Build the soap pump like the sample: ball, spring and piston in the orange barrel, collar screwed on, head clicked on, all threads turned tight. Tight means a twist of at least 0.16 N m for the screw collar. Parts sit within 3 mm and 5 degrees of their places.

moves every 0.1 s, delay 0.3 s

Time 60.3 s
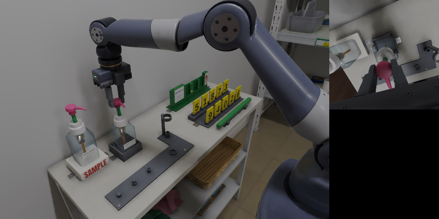C532 R454594407497600499573503568029e532525371

R501501500
R501503500
R502503500
R502502500500500500519
R501501500
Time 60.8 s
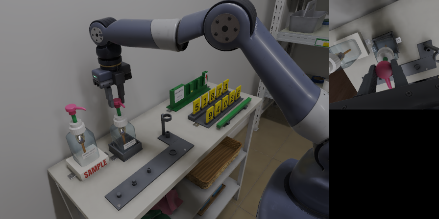C532 R454594407497600499573503568029e532525371

hold
hold
R502497500
R502485500
R503471499500500500510
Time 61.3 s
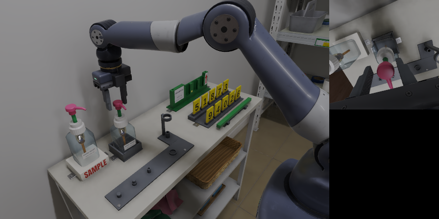C532 R454596407497600499573503568048e532526371

R509464493
R516464486500500500515
R524473477
R530486471500500500509
R531493470
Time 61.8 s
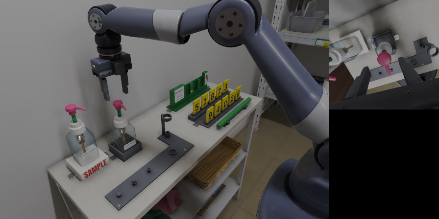C532 R456583405497600499573503568063e534523370

R528496474500500500504
R522497480
R516497485
R509499492
hold
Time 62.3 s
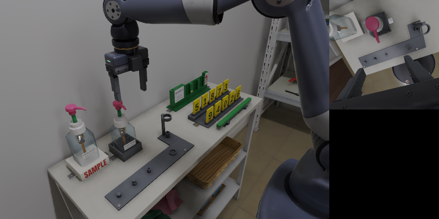C532 R471577391497600499573503568080e550508360

hold
R501499501
hold
hold
hold
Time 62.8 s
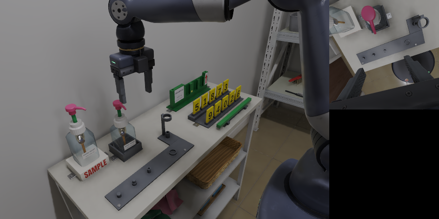C532 R474577388497600499573503568080e554505357

hold
hold
hold
hold
hold
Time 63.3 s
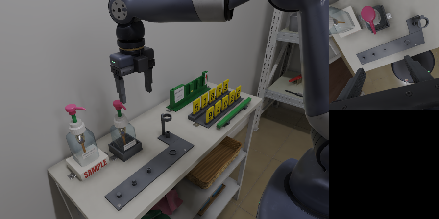C532 R474577388497600499573503568080e554505357

hold
hold
hold
hold
hold
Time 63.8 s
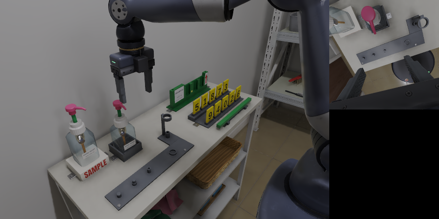C532 R474577388497600499573503568080e554505357

done
